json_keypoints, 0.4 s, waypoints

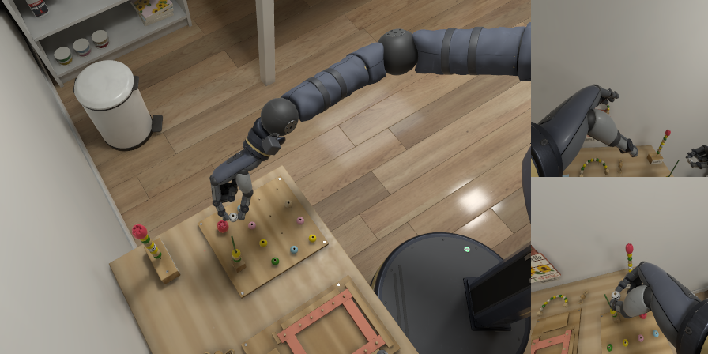R 695 -13 241, -4 68 -73, 100 5 0, 7, tips 15 30 125, 15 61 126, 6 44 69, -10 41 61, -21 40 55. L 479 311 411, 75 -54 -38, -66 -62 -42, 96, tips 15 12 123, 21 -106 124, 4 -106 125, -13 -107 122, -28 -104 102. Base. Camera 595 351 1154, 3 -44 -90, -100 -2 -3
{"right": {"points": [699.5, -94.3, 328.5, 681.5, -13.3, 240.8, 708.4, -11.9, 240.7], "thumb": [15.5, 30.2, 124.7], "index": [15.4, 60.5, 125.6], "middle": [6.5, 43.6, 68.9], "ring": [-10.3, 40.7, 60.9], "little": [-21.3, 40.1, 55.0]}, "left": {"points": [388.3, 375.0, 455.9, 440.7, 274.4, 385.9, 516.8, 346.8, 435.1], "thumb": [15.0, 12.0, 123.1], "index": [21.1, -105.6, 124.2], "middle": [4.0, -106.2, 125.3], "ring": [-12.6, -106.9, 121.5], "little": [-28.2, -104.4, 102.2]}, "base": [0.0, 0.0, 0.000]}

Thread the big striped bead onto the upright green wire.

{"right": {"points": [702.2, -60.6, 323.7, 687.8, 20.5, 235.9, 707.8, 21.6, 235.9], "thumb": [15.4, 35.8, 123.5], "index": [16.4, 56.1, 124.4], "middle": [6.4, 43.4, 69.0], "ring": [-10.0, 40.5, 61.4], "little": [-20.8, 40.1, 54.8]}, "left": {"points": [388.3, 375.2, 455.8, 440.8, 274.6, 385.8, 516.9, 346.9, 435.0]}, "base": [-0.3, 0.0, 0.000]}
